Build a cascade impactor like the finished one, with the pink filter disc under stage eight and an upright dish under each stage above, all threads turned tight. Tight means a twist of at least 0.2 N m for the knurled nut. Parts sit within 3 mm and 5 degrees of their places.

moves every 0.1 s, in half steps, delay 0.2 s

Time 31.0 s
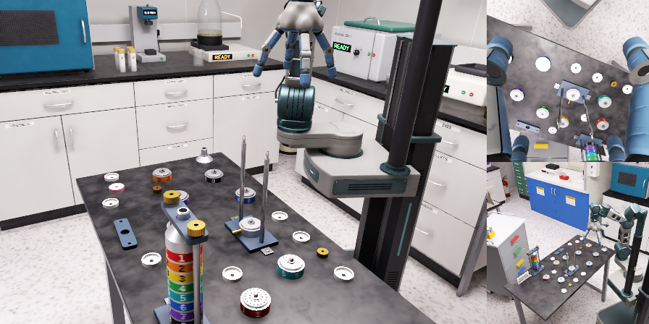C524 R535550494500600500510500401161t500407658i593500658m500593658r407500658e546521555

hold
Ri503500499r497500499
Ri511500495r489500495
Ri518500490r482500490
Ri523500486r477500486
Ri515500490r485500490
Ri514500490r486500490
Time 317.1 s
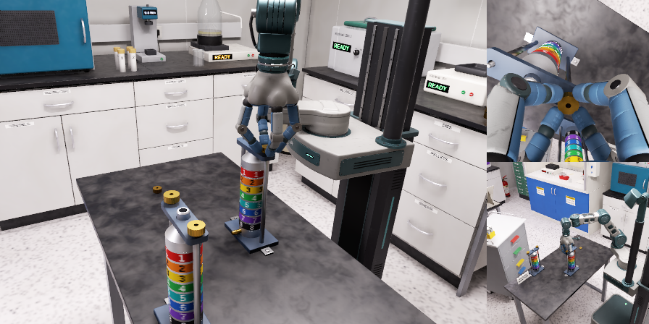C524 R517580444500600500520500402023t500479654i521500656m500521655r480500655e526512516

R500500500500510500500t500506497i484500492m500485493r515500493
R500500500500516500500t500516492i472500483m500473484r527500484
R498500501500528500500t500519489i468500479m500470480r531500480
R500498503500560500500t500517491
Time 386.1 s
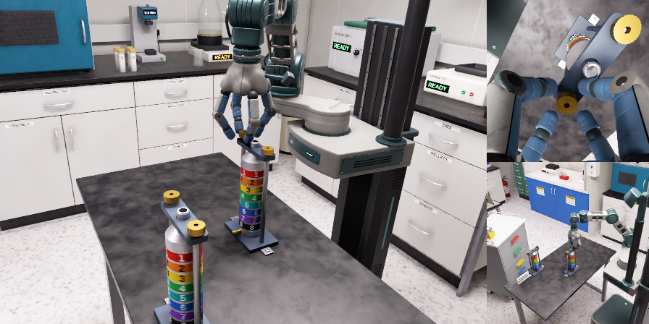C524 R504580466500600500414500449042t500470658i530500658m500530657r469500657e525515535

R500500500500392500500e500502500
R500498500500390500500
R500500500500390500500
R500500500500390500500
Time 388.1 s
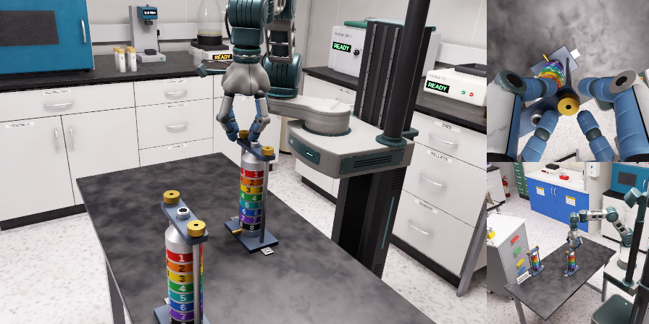C524 R504580466500600500575500566042t500470658i530500658m500530657r469500657e525512535

R502500499500506500500t500503499i495500498m500497499r504500499
R500500500500508500500t500511495i483500493m500484494r517500493
R500500500500508500500t500505500i495500500m500496500r505500500
R500500500500514500500t500502502i499500502m500499502r501500502
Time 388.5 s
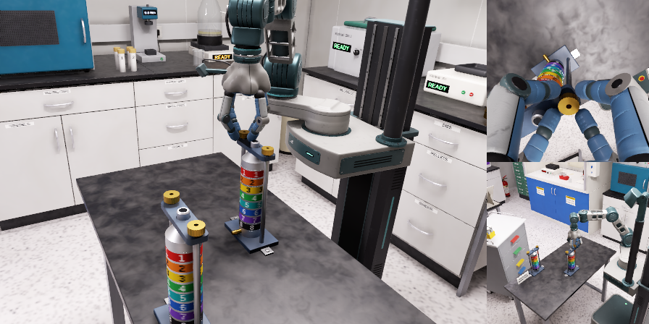C524 R504580466500600500578500563030t500476656i523500656m500524656r476500656e525512535

R500500500500528500500t500500502i506500502m500506502r494500502
R500500500502562499500t500503498i494500497m500494497r506500497e499508498
R500500500500594500500t500515492i477500488m500477488r523500488
R498500501500610500500t500522487i464500478m500465479r535500479
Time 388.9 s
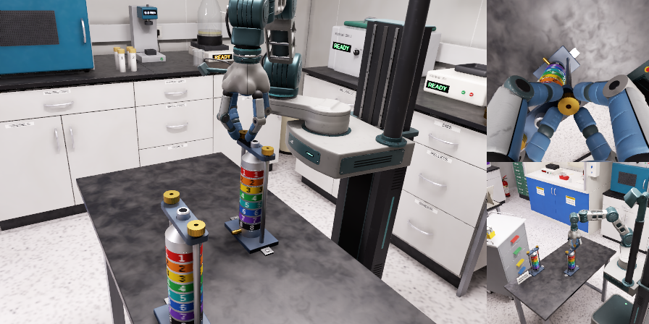C524 R504580466500600500591500542026t500480657i523500657m500524657r477500657e525512535

R500500500500612500500t500522487i465500477m500466478r533500479
R500500500500612500500i466500478m500467479e500506497
R500498500500612500500
R500498500500612500500
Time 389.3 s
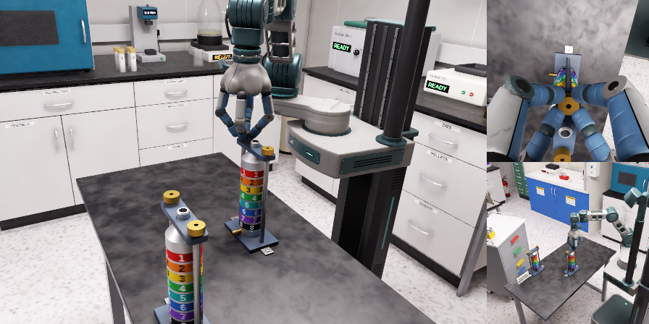C524 R504580466500600500593500462019t500482655i519500656m500520655r481500655e525513535

R499498498500612500500
R499498498500614500500e500508500
R499498498500614500500
R499498498500612500500
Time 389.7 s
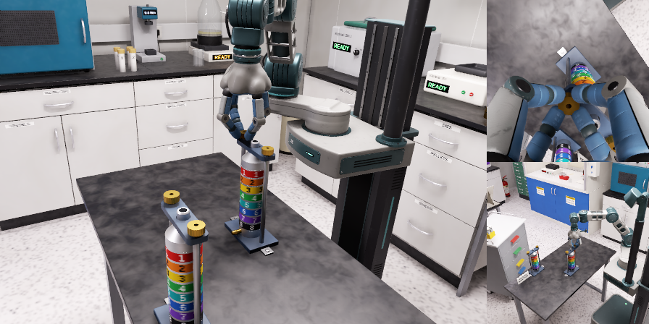C524 R504580466500600500534500406019t500482655i519500656m500520655r482500655e525514535

R499500498500612500500e500506500
R499498498498612501500
R497498497500612500500
R497500497500612500500
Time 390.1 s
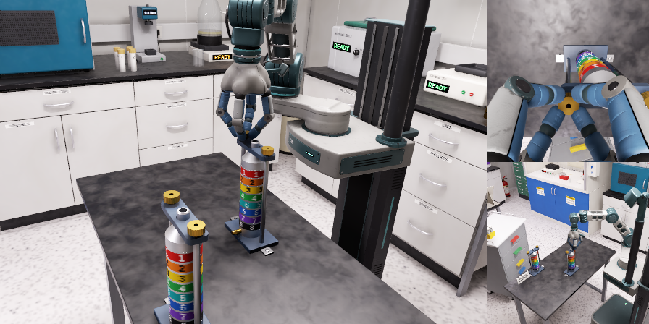C524 R505580466500600500453500412019t500482655i519500656m500520655r481500655e525515535

R497498497500612500500e500508500
R496498498498614501500
R496500498498614501500
R496498498500612500500
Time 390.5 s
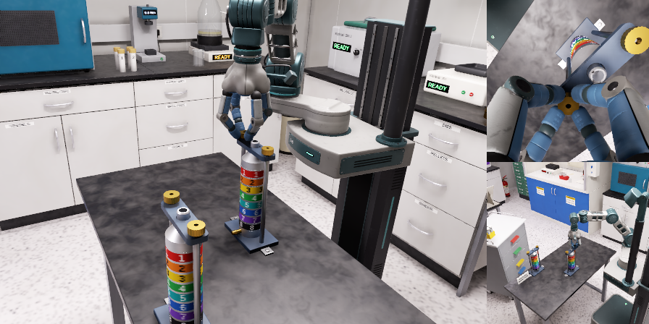C524 R505580466500600500403500475019t500482655i519500656m500520655r481500655e526515535

R496498498500612500500
R496500498500614500500t500521488i466499477r532499479e499510498
R497498500498614501500
R496498501498612501500
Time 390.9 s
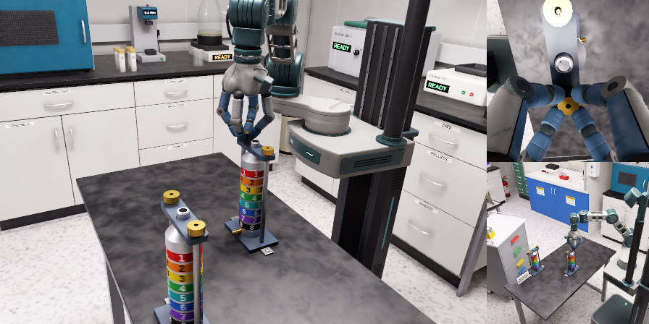C524 R505580466500600501416500555019t500482655i519500656m500520656r481500656e526516534

R497500500500612500500
R496498501500612500500i466499477r533499478
R496498501500608500500
R496498501500590500500e509534495
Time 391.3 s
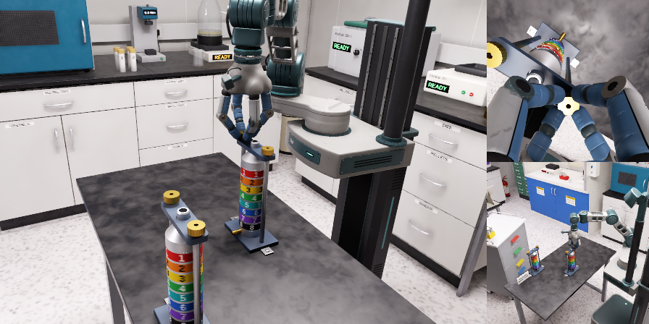C524 R505580466500600500484500599019t500482655i519500656m500520656r481500656e526517534

R497498503500570500500
R498498501498560501500
R498500501500552500500i466499477r533499478
R498500501500532500500i466499477r533499478
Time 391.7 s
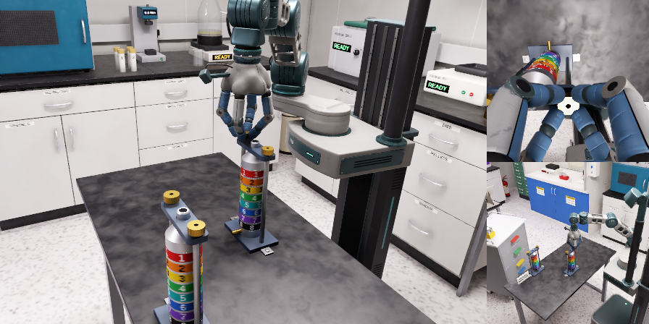C524 R504580466500600500540500592019t500482655i519500656m500520656r481500656e528524533

Ri466499477r533499478
Rt500520489i466499477r533499478
Rt500518490i469498479m501470481r530498481
Rt500514493i476499486m500477487r523499487
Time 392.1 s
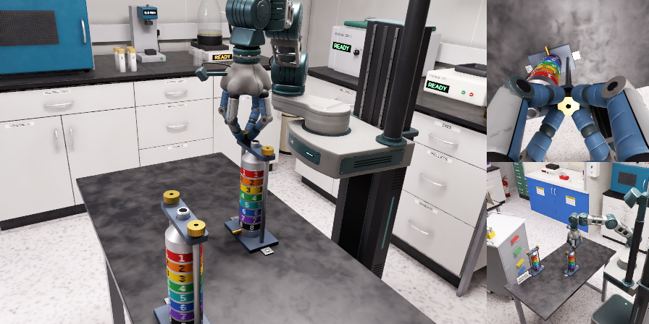C524 R504580466500600500553500585019t500482655i519500656m500520656r481500656e529524531

Rt500505498i491500496m500492496r508500496
R498498501500498500500t500499500i501500500m500501500r499500500
R498500501500494500500t500497500i503500500m500503500r497500500
R498500501500490500500t500495500i505500500m500504500r496500500
R500500500500478500500t500491500i509500500m500508500r492500500e502496493
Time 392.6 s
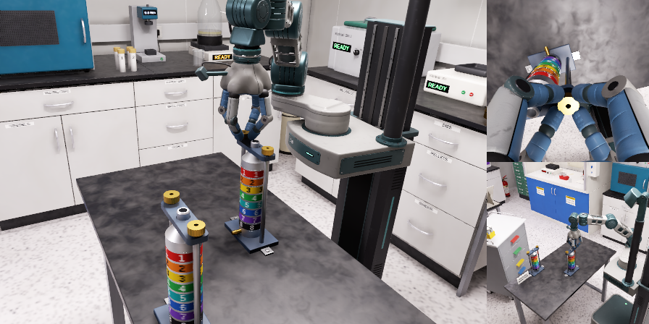C524 R504580466500600500552500586024t500480656i521500656m500522656r478500656e529524532

R500500500500460500500t500492501i508500501m500507501r491500501
R502500499500430500500t500494501r494500501
R501500502500404500500i503500501m500502501
R501500502500392500500t500499501
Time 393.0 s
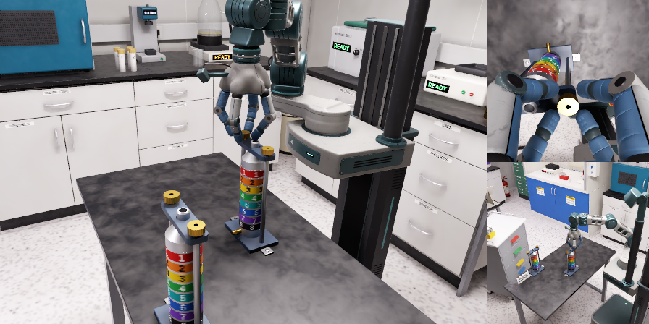C524 R504580466500600500523500597039t500471657i529500657m500529657r470500657e529524531

R500500500500390500500
R497498500500390500500
R497498500499392498500e484474509
R500498500499392498500e485466507
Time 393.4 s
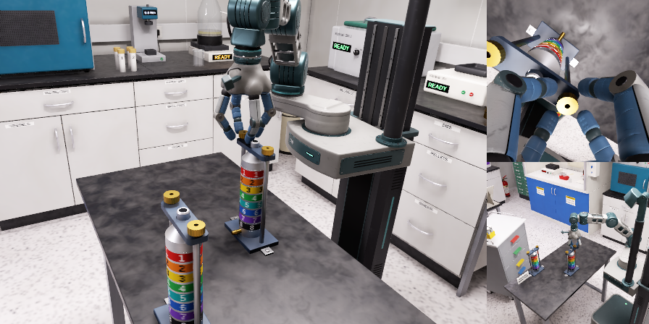C524 R504580466500600500445500584041t500470657i530500657m500530657r470500657e527521534

R502500499500390500500
R500500500500390500500
R500498500500390500500
R498500501500390500500
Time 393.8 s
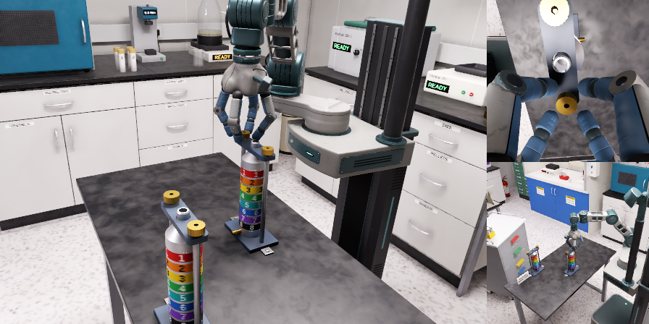C524 R504580466500600500402500517041t500470658i530500657m500530657r470500657e526516535

R500500500500390500500e499498498
R500500500500390500500
R500500500500390500500
R500500500500390500500
